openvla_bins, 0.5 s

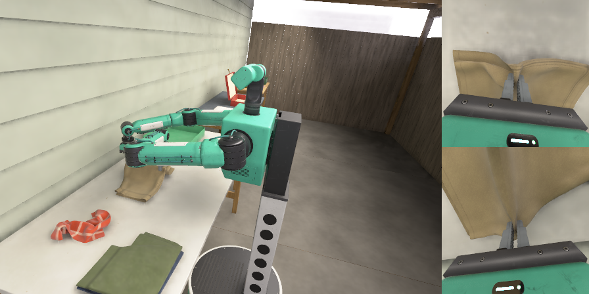R -557 84 1571, -10 91 40, -26 37 -89, 8. L -353 126 1527, -9 91 40, -27 36 -89, 8. Base. Camera 845, 10 -91 -40

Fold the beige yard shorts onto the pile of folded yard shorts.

130 111 121 128 128 128 13 130 113 122 130 128 128 19 128 128 128
